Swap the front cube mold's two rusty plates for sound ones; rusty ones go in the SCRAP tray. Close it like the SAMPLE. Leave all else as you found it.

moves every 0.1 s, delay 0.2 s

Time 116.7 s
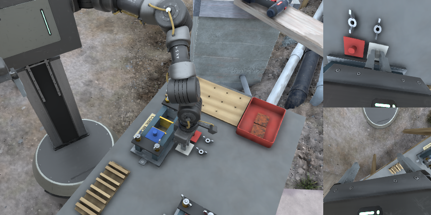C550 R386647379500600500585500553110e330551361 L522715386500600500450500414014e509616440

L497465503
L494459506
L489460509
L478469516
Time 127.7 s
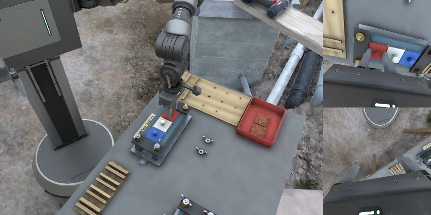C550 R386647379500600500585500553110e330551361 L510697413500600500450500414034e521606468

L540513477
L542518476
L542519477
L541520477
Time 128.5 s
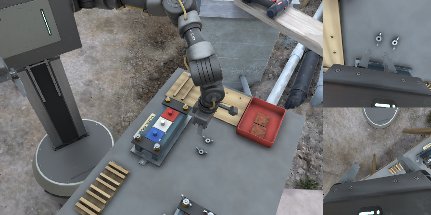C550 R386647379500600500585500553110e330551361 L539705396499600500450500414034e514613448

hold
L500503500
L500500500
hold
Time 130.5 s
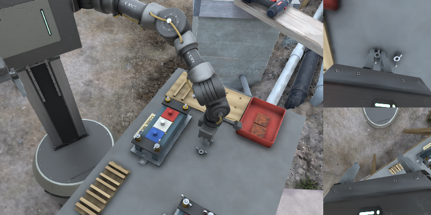C550 R386647379500600500585500553110e330551361 L544718393500600500448500415017e510624440

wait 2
L500493501
L498485502
L494475506500498500500
L488469512500496500500
L482465518500495500500
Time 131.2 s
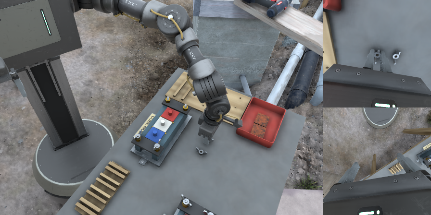C550 R386647379500600500585500553110e330551361 L544716393500600500448500415017e511622441

L477467522500494500500
L473469526500492501500
L470471529500491501500
L467473532500491501500e511481541
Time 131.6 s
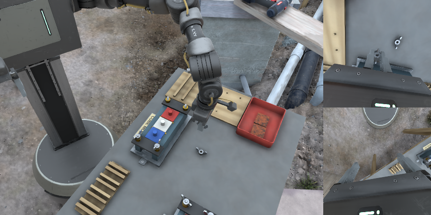C550 R386647379500600500585500553110e330551361 L537703400501600500453500412017e517611454

L464474534501490501500e507477538
L464477534501490501500e503476532
L465481533501490501500e502482528
L467487531501491501500
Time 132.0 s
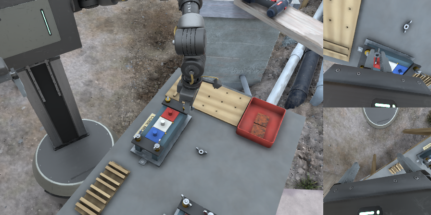C550 R386647379500600500585500553110e330551361 L525692412501600499465499406017e521603470

L470494529501492501500
L475504525501493501500
L480512520501494501500
L487517512500496501500
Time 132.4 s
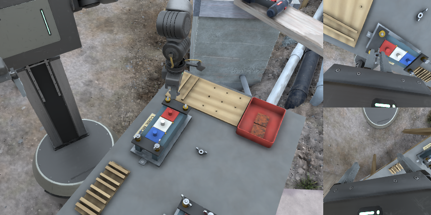C550 R386647379500600500585500553110e330551361 L512686424501600499477500403017e523598481

L493517505
L498511501
hold
hold
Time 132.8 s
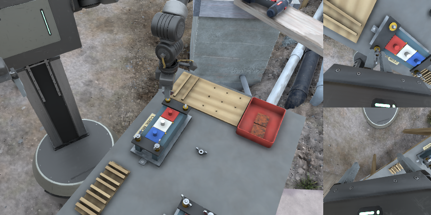C550 R386647379500600500585500553110e330551361 L506691429500600500482500402017e524602484

R500500501
hold
hold
hold
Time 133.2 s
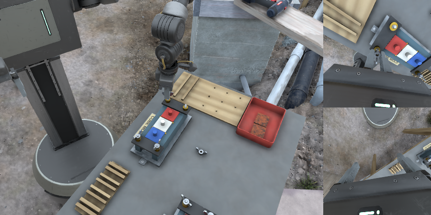C550 R386647379500600500585500553110e330551361 L506693429500600500482500402017e524603484

L501500500500503499500
L501501500500509497500
L501502501500511497500
L501503501500507498500
L500504500
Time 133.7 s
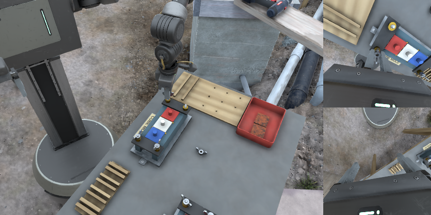C550 R386647379500600500585500553110e330551361 L507693429502600499475500403017e524603483

L500505500
L500505500
L500505500
L500504500500507500500e500499500
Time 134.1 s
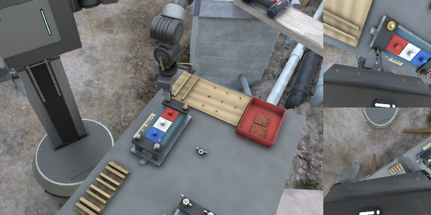C550 R386647379500600500585500553110e330551361 L507694429503600499471500404017e524603483

L500503500500518500500e500498501
L500500500499526500500
L500500500499529500500
L500500500500524500539
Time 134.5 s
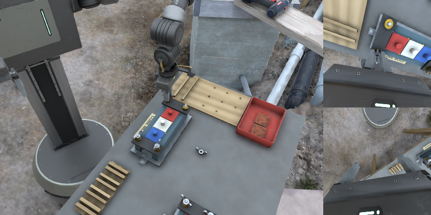C550 R386647379500600500585500553110e330551361 L507696429503600499461500408017e524604482

L500500500500513500500
hold
L500500500
hold
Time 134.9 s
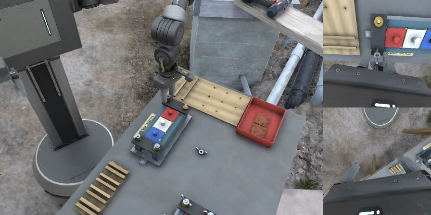C550 R386647379500600500585500553110e330551361 L507696429503600498435500424041e524604483

hold
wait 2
L496494494501500501500
L493489487502500502500
L497490479502500502500
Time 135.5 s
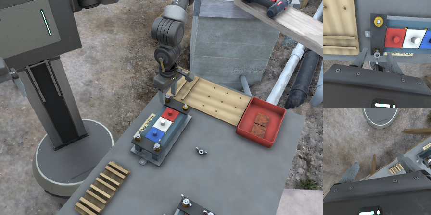C550 R386647379500600500585500553110e330551361 L507696429502600498435500424056e524604483

L502496477
L500500478
L492500483e495496481
L480500492e496496486
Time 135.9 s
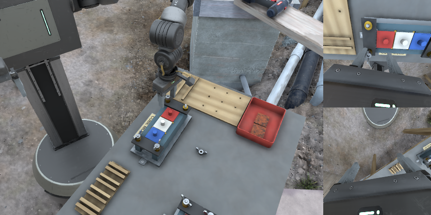C550 R386647379500600500585500553110e330551361 L505693422500600500435500424056e522602476

L471500504e498496494
L473500518
L484500529
L505500528
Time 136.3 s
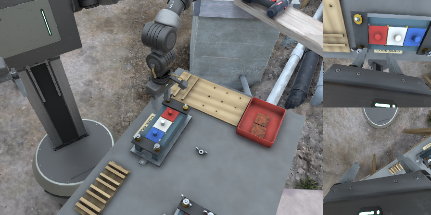C550 R386647379500600500585500553110e330551361 L498693420501600500435500424056e521600470

L522500518
L531501500
L529501484
L516501472
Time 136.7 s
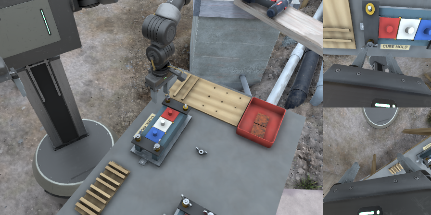C550 R386647379500600500585500553110e330551361 L501693428500600500435500424055e523601479

L499500470
L481500482
L471499497e496494488
L471500515
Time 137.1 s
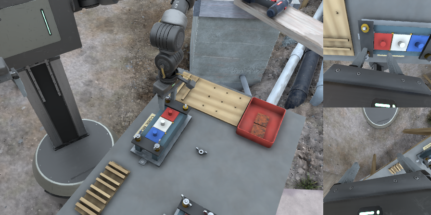C550 R386647379500600500585500553110e330551361 L505694419500600501435501424056e522602474

L480500527
L498500530500500501500
L516500522
L529501506
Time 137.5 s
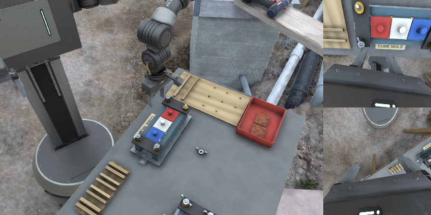C550 R386647379500600500585500553110e330551361 L496693424501600500435500424055e522601473

L531501489
L521501475
L505500469
L486500477
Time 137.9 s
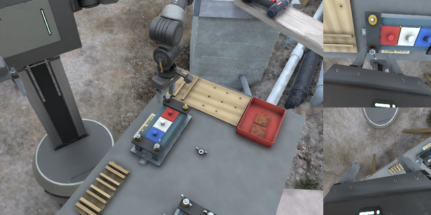C550 R386647380500600500585500553110e330551361 L506694425499600500435500424056e523602480

L473499491
L470500511e498496497
L476500525
L493500530
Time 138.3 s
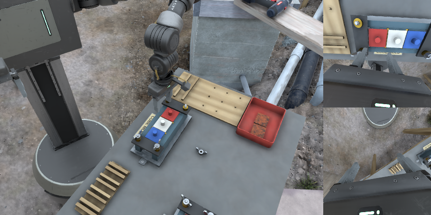C550 R386647379500600500585500553110e330551361 L500694418500600500435500424056e521602471

L511500526
L526501511
L531501495
L524501478
